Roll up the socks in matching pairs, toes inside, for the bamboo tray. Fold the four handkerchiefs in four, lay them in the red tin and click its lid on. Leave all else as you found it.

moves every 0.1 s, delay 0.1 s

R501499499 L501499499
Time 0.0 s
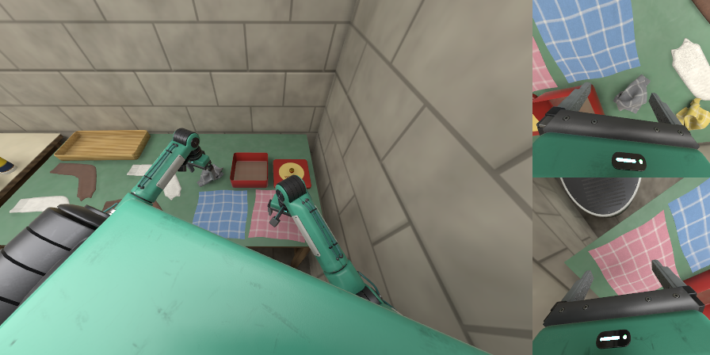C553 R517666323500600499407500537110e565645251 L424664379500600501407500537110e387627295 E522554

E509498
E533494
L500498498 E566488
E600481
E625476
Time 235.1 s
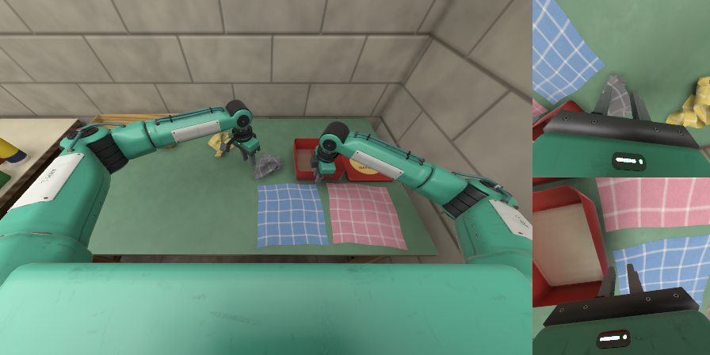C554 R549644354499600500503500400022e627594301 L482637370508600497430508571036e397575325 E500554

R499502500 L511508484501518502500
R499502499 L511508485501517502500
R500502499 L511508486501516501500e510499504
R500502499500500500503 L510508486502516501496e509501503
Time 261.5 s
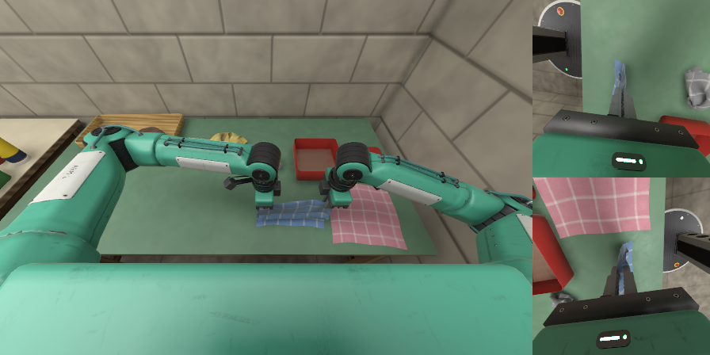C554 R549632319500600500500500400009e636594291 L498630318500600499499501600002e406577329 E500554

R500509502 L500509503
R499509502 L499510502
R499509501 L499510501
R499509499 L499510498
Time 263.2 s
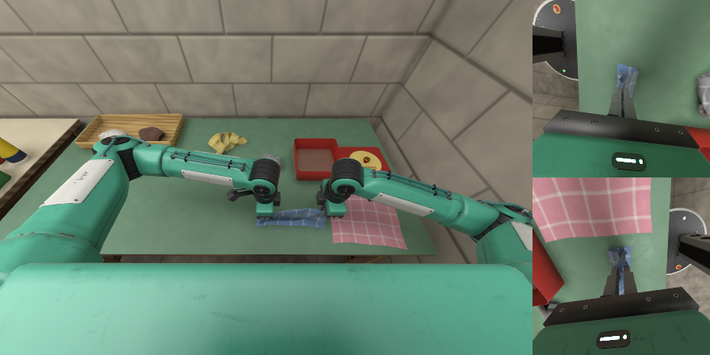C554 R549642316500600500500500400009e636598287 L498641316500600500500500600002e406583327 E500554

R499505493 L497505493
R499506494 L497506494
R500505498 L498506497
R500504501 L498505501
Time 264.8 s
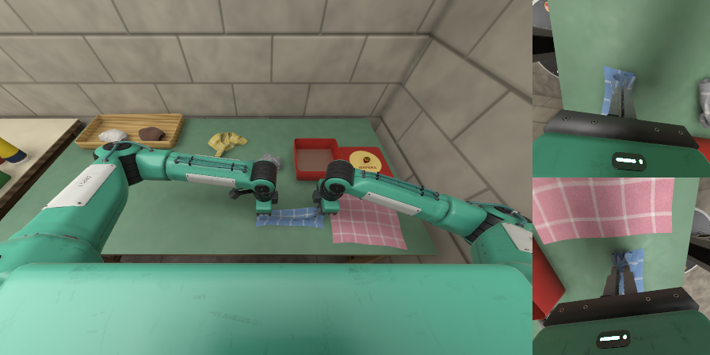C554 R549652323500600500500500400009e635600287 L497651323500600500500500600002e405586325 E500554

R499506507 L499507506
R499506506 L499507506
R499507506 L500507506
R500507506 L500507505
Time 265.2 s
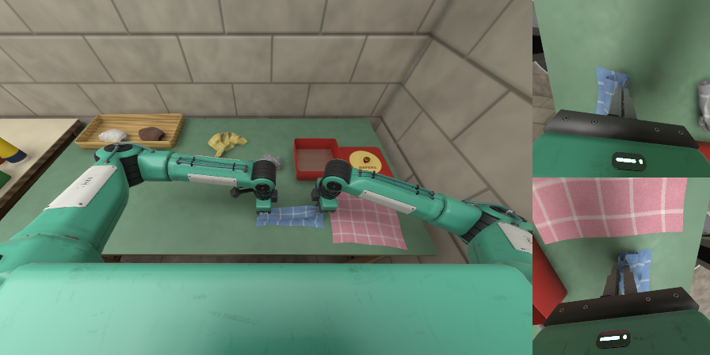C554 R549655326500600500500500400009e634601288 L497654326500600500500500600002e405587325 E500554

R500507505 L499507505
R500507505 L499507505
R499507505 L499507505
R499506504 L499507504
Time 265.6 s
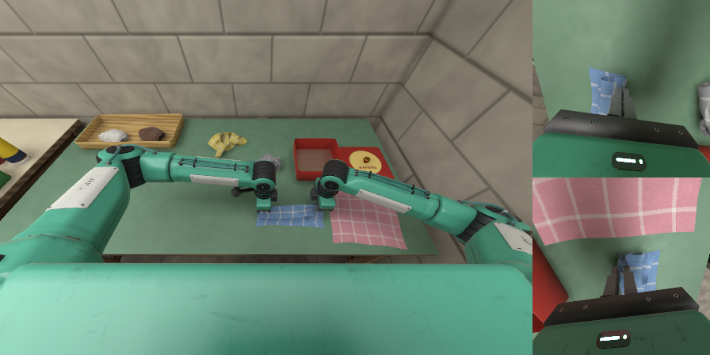C554 R549658329500600500500500400009e633602288 L497657329500600500500500600002e406589324 E500554

R499505503 L499505503
R499503502 L500503502
hold
R500500499
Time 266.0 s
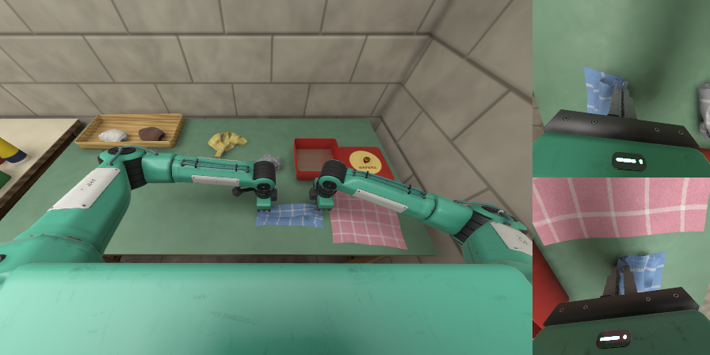C554 R549661331500600500500500400009e632603288 L497659330500600500500500600002e406590324 E500554

L499500499
hold
hold
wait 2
R499495504 L500496504e501494503
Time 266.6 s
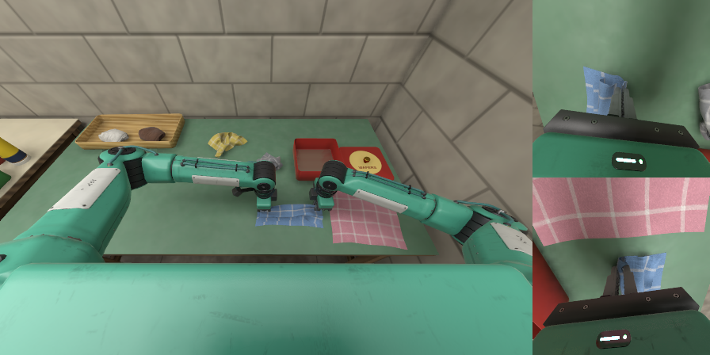C554 R549661330500600500500500400009e632603288 L497660330500600500500500600002e406590324 E500554

R499490509 L500491509
R499486514 L500486513
R499483516 L501483516
R499481517 L500482516
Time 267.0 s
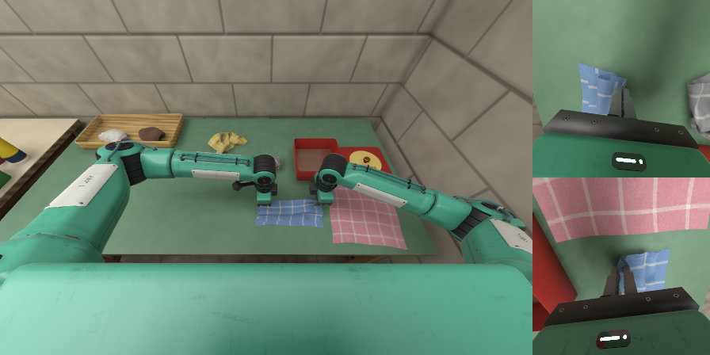C554 R549657335500600500500500400009e631602290 L497656335500600500500500600002e406587325 E500554

R500480516 L500480516
R500478516 L500478516
R499475515 L500476515
R499471515 L500472516
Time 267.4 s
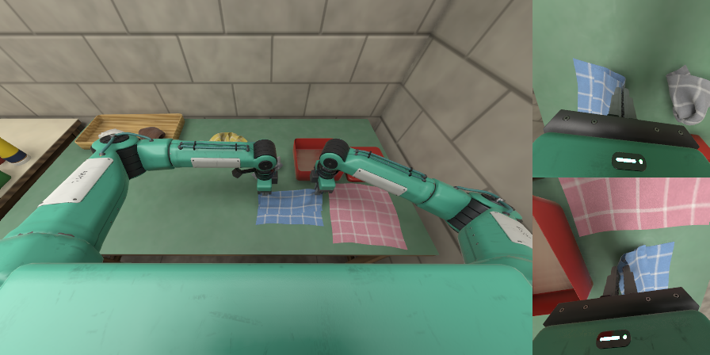C554 R549648342500600500500500400009e629599295 L497647342500600500500500600002e407582327 E500554

R499468516 L499469516
R499467515 L499467516
R499467514 L499468514
R500470513 L500470513e503482505
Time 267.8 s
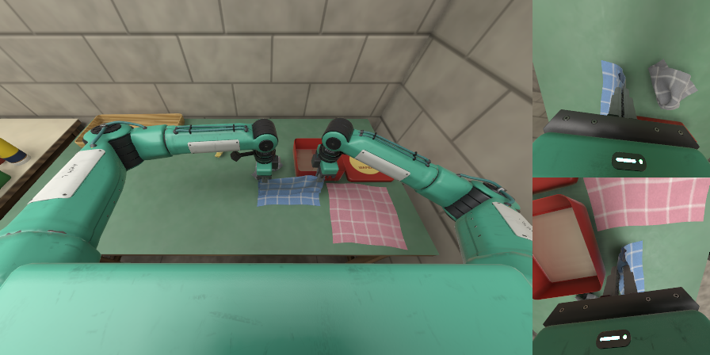C554 R548635349500600500500500400009e627595300 L497634349500600500500500600002e407575329 E500554

R500473511e496486512 L500473511
R499480507e498486510 L499480508
R499488504e499487508 L499488504
R499496499e501490504 L499496499
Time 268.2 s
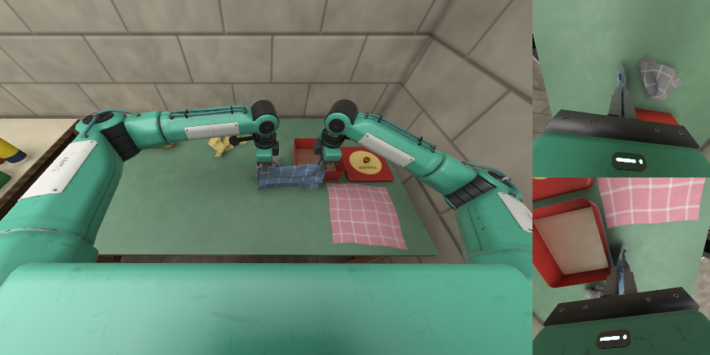C554 R548626354500600500500500400009e626589305 L497625353500600500500500600002e407569331 E500554

R500501494e504493500 L500502493
R500506487 L499507487
R499510483 L499510484
R499512482 L499511482
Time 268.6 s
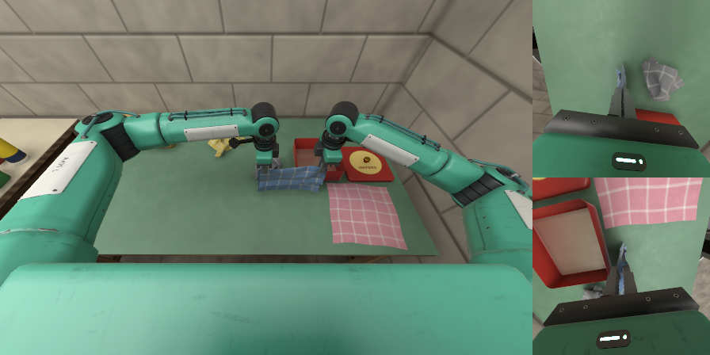C554 R548627350500600500500500400009e628586305 L497626350500600500500500600002e407569330 E500554

R499512483 L499511482
R499511484501500500500 L499511484501499500500
R499512484502499500500 L499512485502499500500
R500512485503500500500 L499513485503500500500
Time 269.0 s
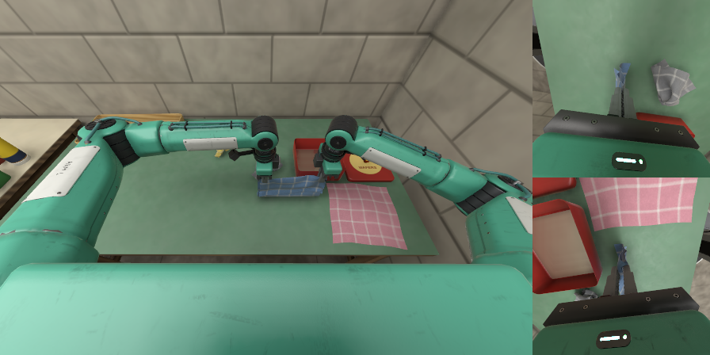C554 R548632344500600501501501400009e630589301 L497631343500600501499499600002e406573329 E500554

R500513485504500499500 L500513485504500500500
R499513486505500500500 L500513485505500500500
R499513486506500500500 L499513485506500500500
R500512487506500500500 L499512486506500499500
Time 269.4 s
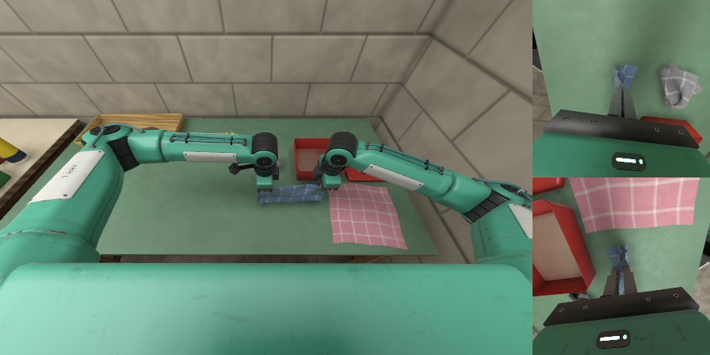C554 R548638338500600507501507400009e633591297 L497637337500600507499493600002e406576328 E500554

R499512487506500500500 L499511487506500500500
R499511487506500500500 L499511487506500500500
R500511487506500500500 L500511487506500500500
R499510488506500500500 L500510488506500500500
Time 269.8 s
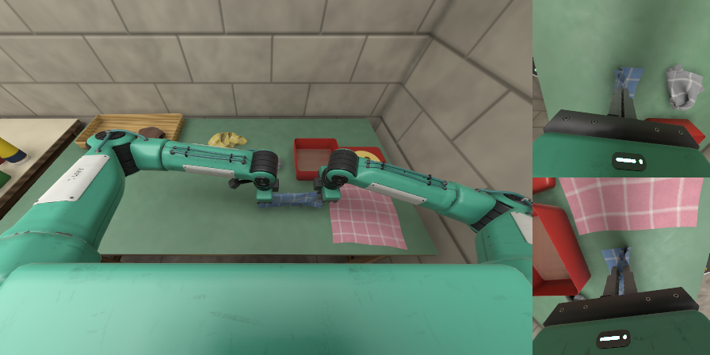C554 R549643333500599516501516401009e635593292 L497642332500599516499484599002e406579328 E500554

R499510488506500500500e502509488 L499509488506500500500
R499509488506500500500e502510487 L499510488506500500500
R499509488506500500500 L499510488506500500500
R500509489506500499500 L500509489506500500500
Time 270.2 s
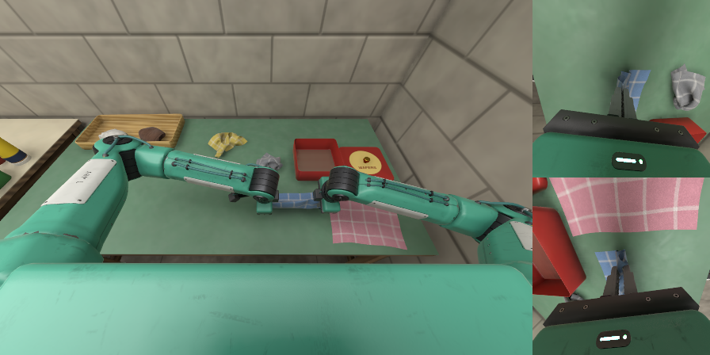C554 R548648328499597525500525403009e637597287 L497647328500597524499476597002e407583327 E500554

R500509489505500499500 L500508489505500500500
R499508490505500500500 L499508489505500500500
R499508490505500500500 L499508490506500500500
R499508490506500500500 L499508490506500500500
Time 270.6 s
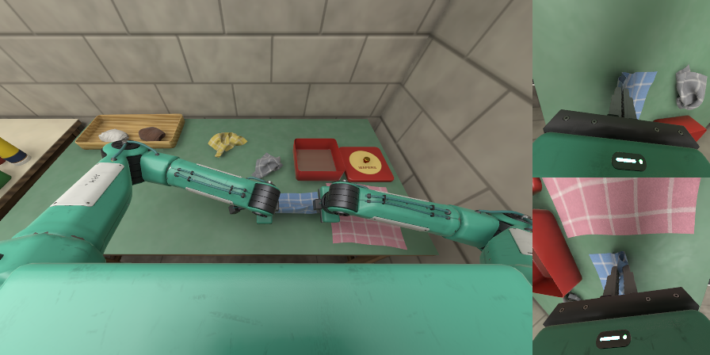C554 R549652324500595532500532405009e638599283 L497651323499595532499468595002e408586326 E500554

R500508490506500500500 L499508490506500500500e505505500
R499508489506500500500 L499508489506500500500
R499508489506499500500 L500508490506500500500
R499508490506500500500 L500508490506500500500
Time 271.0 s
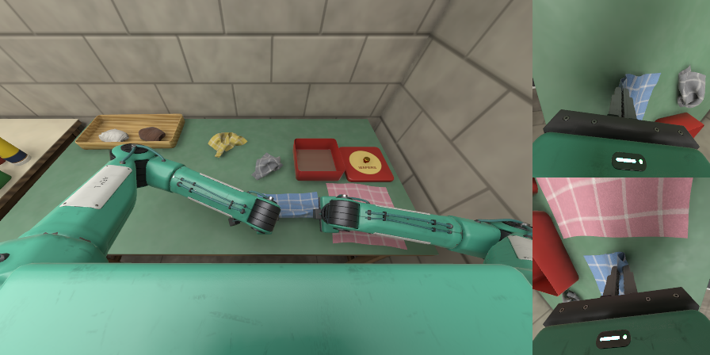C554 R549655321500592539500539408009e639601278 L497654320499592539499461592002e411589326 E500554

R500508491506500500500 L499508491506500500500
R499507491505500500500 L499507491505500499500
R499506492504500500500 L499506492504500499500
R499504494503500500500 L499504494503500500500
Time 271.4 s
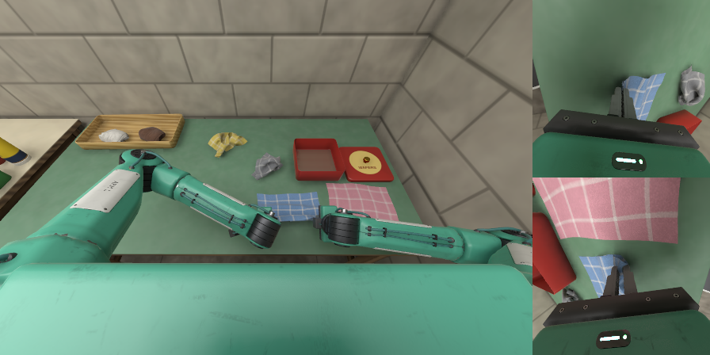C554 R549659317499588547500547412009e640604274 L497658316500588547499453588002e414593325 E500554

R499503496503500499500 L499503495503500500500
hold
R499500498
hold
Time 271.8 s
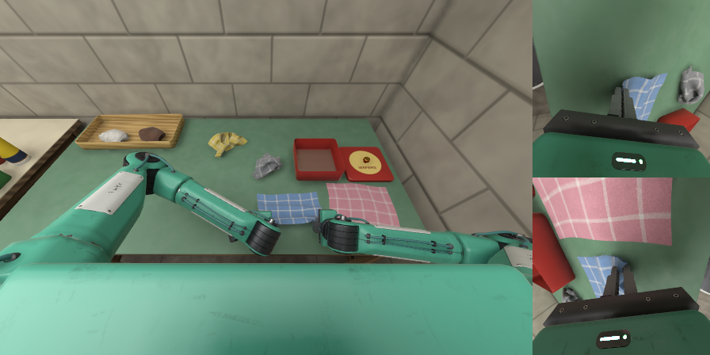C554 R549661315500587550501550413009e640605272 L497659315500587550499450587002e415595324 E500554

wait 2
L500499499500500500510
R499498499500500500510
R499498499500500501509 L500499499500501500500
R499497498500499501514 L500498498500501501507
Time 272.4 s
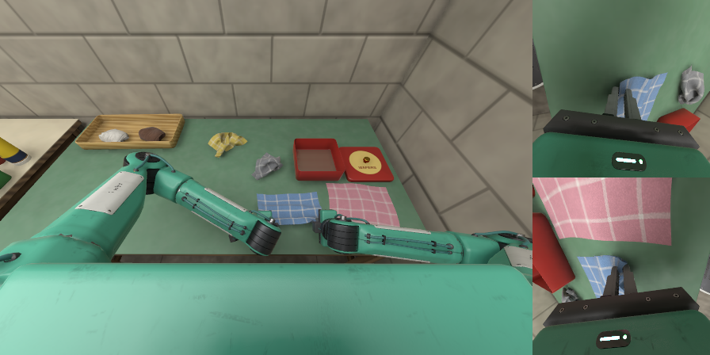C554 R549661315500587550501550413009e640605272 L498659315500587550499450587012e415595325 E500554

R499498495499499500500 L500497496
R499498494498500499506 L499496495499500500507
R499496494498500500500 L499495494498500500500
R499495494497500500504 L499494495497500500505
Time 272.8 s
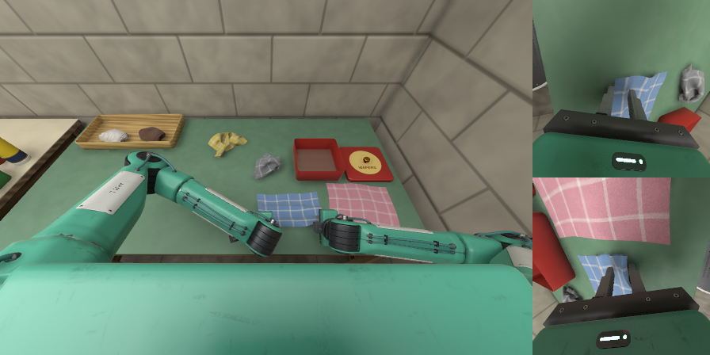C554 R548660314499587549501549413028e640605272 L498659314499587549500451587026e416595325 E500554

R500492497495500500500 L500492497495500500500
R499490499492500500504 L499490499492500500504
R499488501489500500500 L499488501489500500500
R499487501487500500504 L499488501487500500505
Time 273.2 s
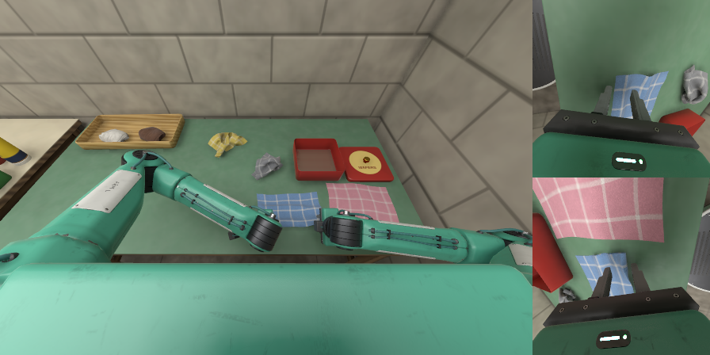C554 R549657313499591542501542409036e640603274 L498655313499591542500458591035e414594325 E500554

R500488502486500499500 L499489502486500500500
R499491502485500500500 L499492503485500500500e489490501
R499495504484500500500 L498496505484499500500e489490501
R499498507484501500504 L499498507484500500504e489493500
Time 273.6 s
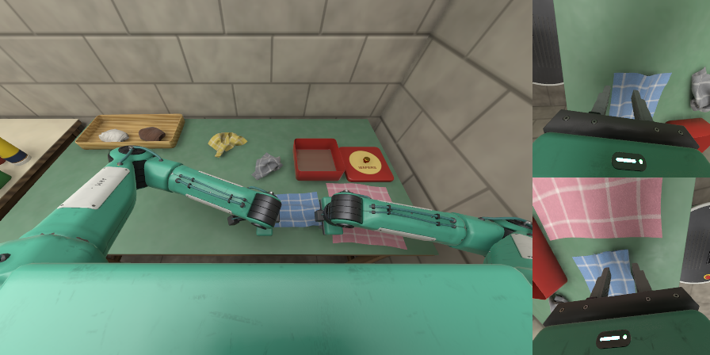C554 R549652314499597523501523403040e639600280 L498651314499597523500477597040e410590326 E500554

R499499507486500500500 L499498508486500500500
R499499506488500500500 L498499507488500499500
R500499503493500500500 L498499504493500499500
hold
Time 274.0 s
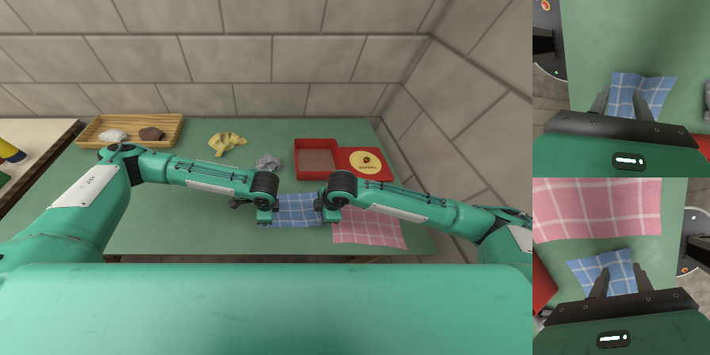C554 R548652317499600502501502400044e637599285 L497651317500600502500498600044e406587325 E500554

hold
R499499499
hold
hold
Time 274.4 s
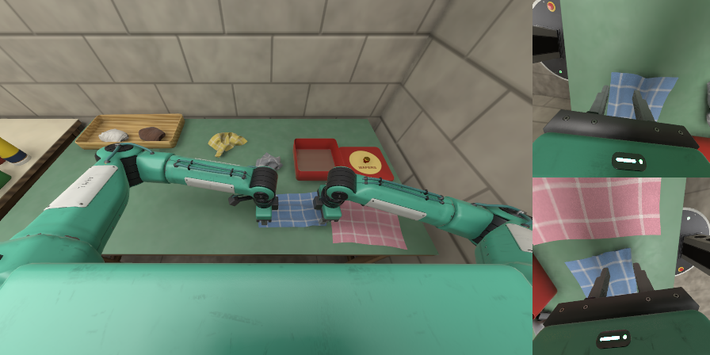C554 R548652317499600500501500400044e636599286 L497651318500600500500500600044e405587325 E500554

L499500499
L499501499
R500500499
hold
hold
